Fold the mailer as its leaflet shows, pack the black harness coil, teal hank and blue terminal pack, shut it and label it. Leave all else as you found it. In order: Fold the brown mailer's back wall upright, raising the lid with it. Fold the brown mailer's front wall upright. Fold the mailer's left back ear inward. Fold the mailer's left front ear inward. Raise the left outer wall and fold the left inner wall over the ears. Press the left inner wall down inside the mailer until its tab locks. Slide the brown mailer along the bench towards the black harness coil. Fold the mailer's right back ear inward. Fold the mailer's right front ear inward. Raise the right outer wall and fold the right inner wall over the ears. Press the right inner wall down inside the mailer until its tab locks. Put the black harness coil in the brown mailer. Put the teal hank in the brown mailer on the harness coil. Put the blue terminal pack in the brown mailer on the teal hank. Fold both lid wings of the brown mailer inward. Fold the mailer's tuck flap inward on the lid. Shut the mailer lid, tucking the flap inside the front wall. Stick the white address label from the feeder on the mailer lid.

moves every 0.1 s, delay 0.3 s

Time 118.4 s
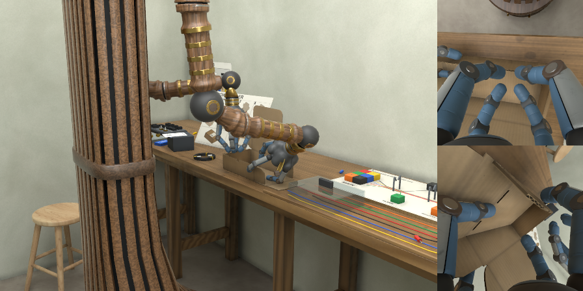C513 R547637724453558566471419551067t500456676i575500679m500542679r404496679e491560637 L517622745504598482402507516022t500522677i521500676m500481676r480500676e410558758

Lt500503502i504500502m500496502r496500502
Lt500508503i510500504m500489504r490500504
Lt500510502i513500504m500485504r486500504
Lt500508502i511500503m500487503r488500503
hold
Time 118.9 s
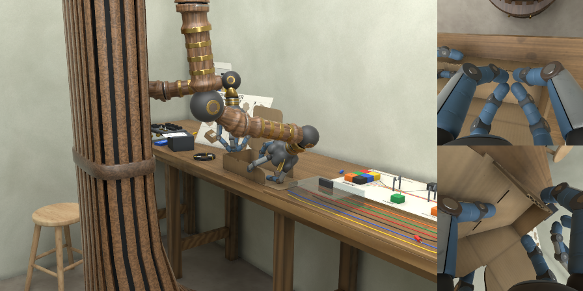C513 R547637724453558566471419551067t500456676i575500679m500542679r404496679e491560637 L517622745504598482402507516021t500522677i520500676m500482676r481500676e410558758

hold
Lt500501500m500499500
hold
hold
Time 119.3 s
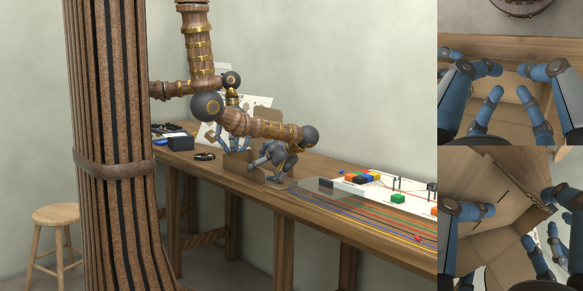C513 R547637724453558566471419551067t500456676i575500679m500542679r404496679e491560637 L517622745504598482402507516042t500531679i531500679m500469679r469500679e410558758

hold
L499508499t500495500i495500500m500505500r505500500
L499516499
L500519500t500495500i495500500m500505500r505500500
L500518500t500497498i496500498m500504498r504500498
L499518500t500494497i491500496m500508496r509500496e500500502
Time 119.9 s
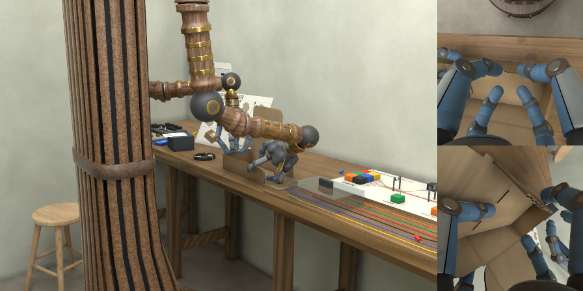C513 R547637724453558566471419551067t500456676i575500679m500542679r404496679e491560637 L517626745504598482402507516035t500527679i528500679m500472679r473500679e410558758

L500517500t500500501i499500500m500501500r500500501e501500503
L500510500t500502502r498500502
Li504500502
Li502500501
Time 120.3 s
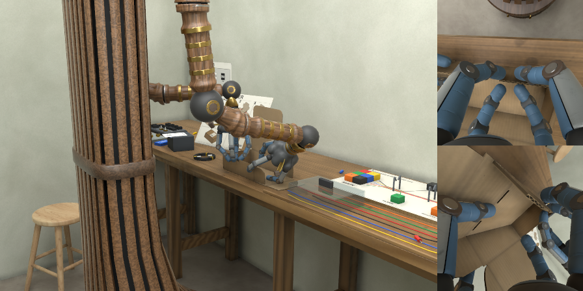C513 R547637724453558566471419551067t500456676i575500679m500542679r404496679e491560637 L517634745504598481402507516024t500522677i522500677m500478676r479500677e410558758

Lm500499501
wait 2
Lt500494500i495500500m500505500r505500500
hold
Lt500494500i495500500m500506500r506500500
Lt500494500i495500500m500506500r506500500
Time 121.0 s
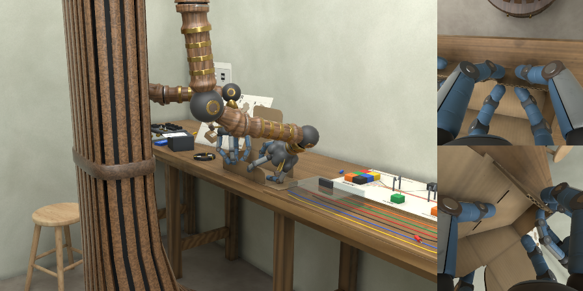C513 R547637724453558566471419551066t500456676i575500679m500542679r404496679e491560637 L517635745504598482402507516030t500525679i525500679m500475679r476500679e410558758

Lt500494500i495500500m500506500r506500500
Lt500499499i500500499m500506499r506500499
Li501500499m500506499r506500499
Lm500506500r506500500
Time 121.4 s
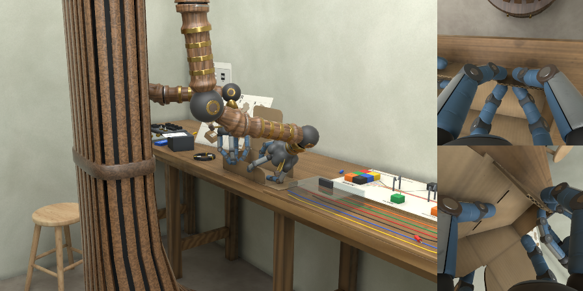C513 R547637724453558566471419551067t500456676i575500679m500542679r404496679e491560637 L517635745504598482402507516015t500517680i520500680m500482679r483500679e410558758

Lm500505500r505500500
Lm500506499r501500499
Lt500495497i494500497m499508495r508500495
Lt500486493i481499490m499520487r520499487
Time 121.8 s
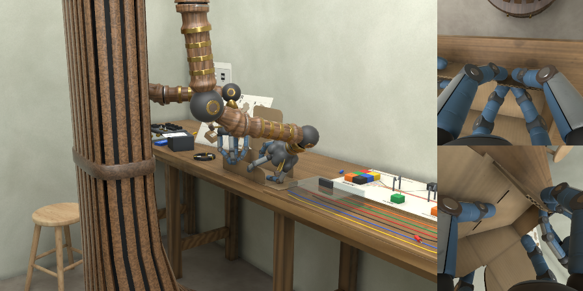C513 R547637724453558566471419551066t500456676i575500679m500542679r404496679e491560637 L517635745504598482402507516010t500518679i520500679m501488680r488500680e410558758

Lt500479487i471499481m499530477r531499478
Lt500479486i472498481m499532475r533499475
Lt500480487i476496484
Li478495485r532500476
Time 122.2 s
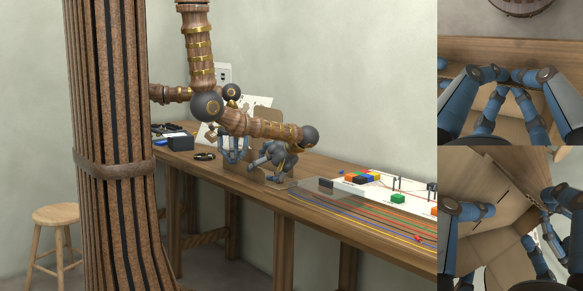C513 R547637724453558566471419551067t500456676i575500679m500542679r404496679e491560637 L517635745504598482402507516004t500514677i513503676m501491679r491500678e410558758

Lm498531476
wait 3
Li478494486r532501476
hold
L499499500i479493486m497532476
hold
hold
R498505500 L499502500
R499503499 L499504500t499481488i479492486m497532475
R502499495501500501500 L499503500
R507496489500501501500t500474505 L499504500
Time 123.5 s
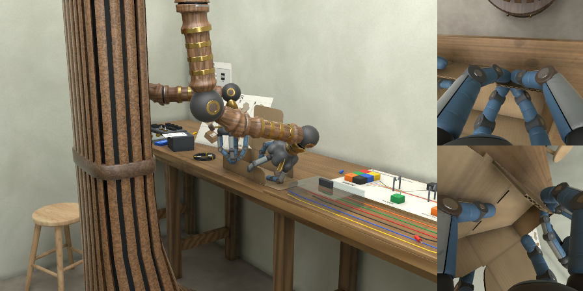C513 R547637724453558566471419551067t500456676i575500679m500542679r404496679e491560637 L517635745504598482402507516004t500514677i513503676m501491678r491500678e410558759

R514493480498502500500t500475504 Lt499481488i480491486m496532475r533502475
R518490474497502500500t500480503 L499504500
R520489472497502500500t500490502
R521488472496503499500t500505499 Lt499481488i480490487
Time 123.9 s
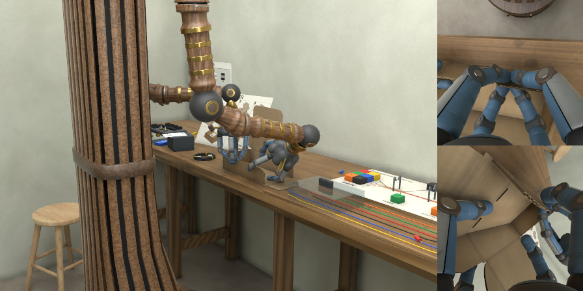C513 R549634722454558567472419551075t500447679i575500679m500542679r404496679e490560637 L517636745504598481402507516003t500514677i513502676m501491678r491500678e410558759

R521487473496503499500t500520496
R518487475497502500500t500515497r499502500
R511492484498501500500t500506499r499503500 Lt499482488i481489488m496533474
hold
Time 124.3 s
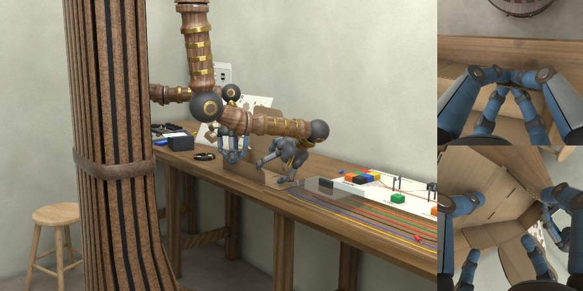C513 R558630709458562566473422557082t500440681i575500679m500542679r404496680e491560636 L517636745504598482402507516003t500514677i513502676m501491678r491500678e410558759

Rr499502500
Rr499501499 Lt499482488i482489488m495533474r533503474
hold
hold
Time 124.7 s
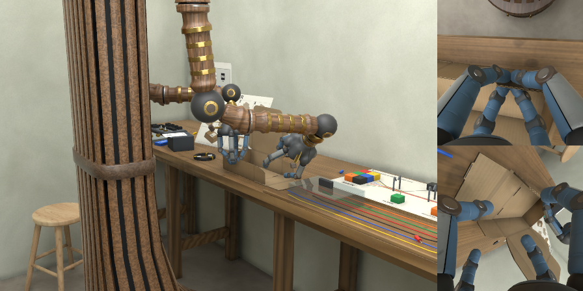C513 R562627704459564565474424559072t500451679i575500679m500542679r403499680e492560635 L517636745504598481402507516003t500514677i513502676m501491678r491500678e410558759

Rr500501500 Lt499482489i482488489r534503474
R499499500 Lt499482489
Lt499482489i483487489
Lt499482489
R499500500 Lt499482488
Lt499482488m495534473r534504473
R502492501497504502500t500506500i495500500m500494500r505500500 L499503499t499482488i483486489
R507477502492512506500t500511500i490500500m500488500r511500500 L499501499t499482488
R511467504489518509500t500512500i489500500m500487500r512500500 L499499499t499482489i484486490
R512464505488519509500t500512500i488500500m500494500r512500500 L499497499t499483489
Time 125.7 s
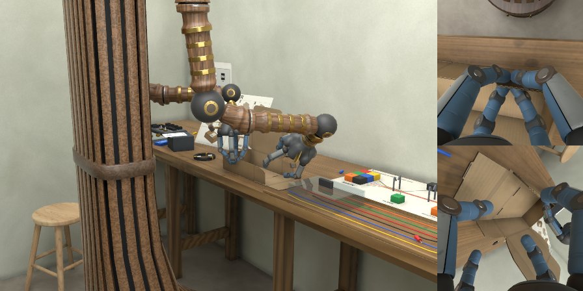C513 R562626704459565564477424561069t500452679i574500679m500541679r404500679e491560635 L517636745504598482402507516003t500514677i513502676m501491678r491500678e410558759

R511465506488519510500t500512500i488500499m500495499r512500500 L499496500t498483489
R510467509489519510500t500505500i487500500r512500500 Lt498482489i484485490
R508469513489518510500t500505500i487500500r512500500 Lt498483489m494534473
R506470518489518510500i488500500m500499500r512500500 Lt498483489i485485490
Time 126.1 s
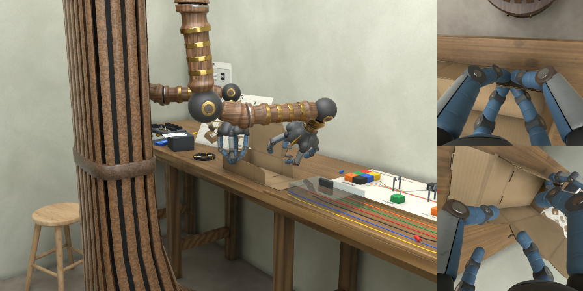C513 R567613706467570563503434575044t500466679i562500679m500530679r417500679e490560636 L517635745504598481402507516003t500514677i513502676m501491678r491500678e410558759

R506472522489519509500t500502500i487500500r512500500 Lt498483489
R505473524488519509500i487500500r512500500 Lt498483489
R503479519491515508500i487500500r512500500 Lt498483489m494534472
R500490508i487500499r512500500e510498497 Lt498483489r535505472
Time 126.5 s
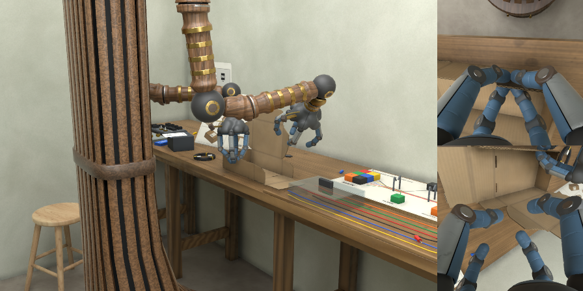C513 R572598714474578558539454580035t500473679i545500679m500528679r434500679e494560636 L517634745504598481402507516003t500514677i513502676m501491678r491500678e410558759

Ri494500499r512500500 Lt498483489
Ri494500500r512500500 L499499499t498483489
R499500499r512500500 Lt498483489i485485491
Rr512500500 Lt498483489
